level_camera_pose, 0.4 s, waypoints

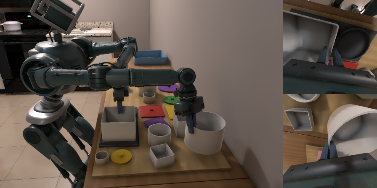R 193 466 683, 17 96 -23, 83 -1 56, 3. L -107 512 926, 0 100 1, -5 -1 100, 20. Base. Camera 625, 0 42 91, 100 0 0
R548616421517596477583499556003 L473628482500600501495499600020 B500500500

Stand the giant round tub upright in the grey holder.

R538594430516596476583500556000 L474612483501600501495499600020
